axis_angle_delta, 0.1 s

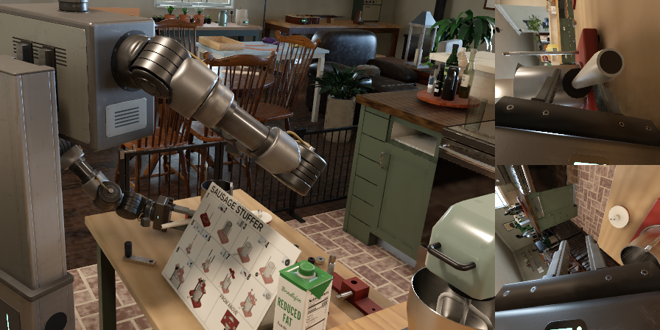R 545 -189 320, 82 0 -58, -58 0 -82, 29. L 444 -30 57, 51 -85 -15, 10 24 -97, 55. Base. Camera -721 -1045 852, 77 53 -36, 59 -80 7

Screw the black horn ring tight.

right position: 0.0 0.0 0.0
left position: -0.1 0.0 0.0; rotation: 0.76 -0.66 -0.01 0.1; gripper: 1.5
base: 0.0 0.0 0.0
